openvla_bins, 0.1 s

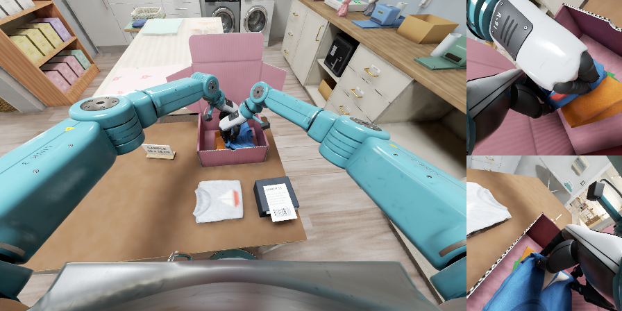R -20 -61 632, -8 59 80, -99 3 -12, 0, tips 15 37 124, 16 54 126, 7 45 63. L -29 -145 680, -22 37 90, -95 14 -29, 0, tips 15 -34 125, 17 -52 126, 7 -45 63. Base. Head 0 54. Camera 1365, 0 -58 -81

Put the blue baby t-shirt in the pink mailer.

122 130 130 128 127 131 0 128 128 128 128 128 128 128 128 128 122 130 130 126 126 129 0 128 128 128 128 128 128 128 128 128 128 128 128 128 128
